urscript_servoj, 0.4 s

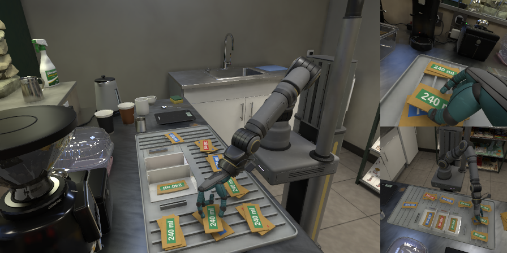R joints 96 -39 132 100 28 11 51, 477 378 42, 10 49 -87, 97 -23 -1, 21, tips 13 16 104, 13 64 105, 5 37 56. Torso joints 497. Base. Camera 632 835 509, -20 -89 -40, -97 24 -3
servoj([1.6830, -0.6721, 2.3033, 1.7534, 0.4915, 0.1931, 0.8864])
rq_move(187)
set_thumb([0.013, 0.016, 0.104])
set_index([0.013, 0.064, 0.105])
set_middle([0.005, 0.037, 0.056])
set_torso([0.497])
set_base([0.000, 0.000, 0.0000])

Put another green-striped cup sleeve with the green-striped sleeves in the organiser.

servoj([1.9524, -0.5198, 2.5699, 1.7874, 0.4464, 0.1280, 0.5976])
rq_move(235)
set_thumb([0.013, 0.020, 0.103])
set_index([0.013, 0.059, 0.104])
set_base([0.000, 0.000, -0.0002])
